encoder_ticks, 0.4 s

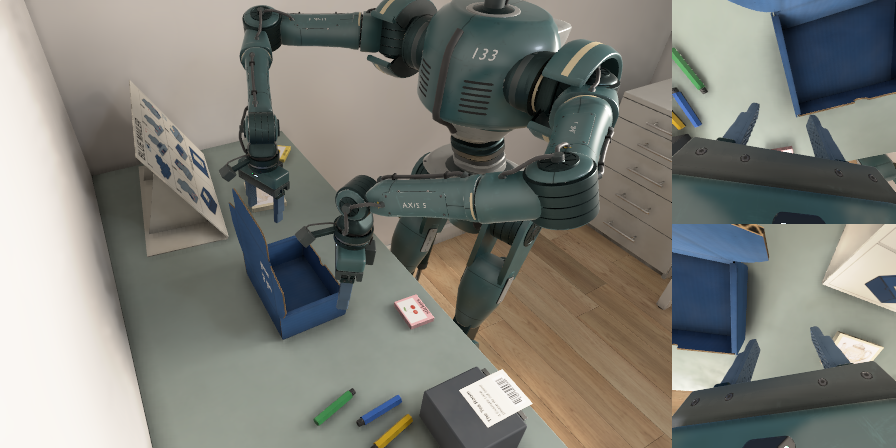R joints 94 43 -113 102 85 -73 48, 456 -214 108, 2 -7 -100, 20 -98 8, 72. L joints 91 27 -110 96 84 -65 32, 476 83 103, 11 -6 -99, -64 -77 -2, 67. Torso joints 456. Base. Camera 886 565 770, -49 -60 -63, -77 64 0
3121,2540,759,3213,3018,1223,2594,72,3084,2356,796,3144,3000,1307,2409,67,456,0,0,2048

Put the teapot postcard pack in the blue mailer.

3135,2663,682,3266,2993,1169,2174,110,3095,2465,748,3324,2968,1308,2066,76,457,0,0,2048
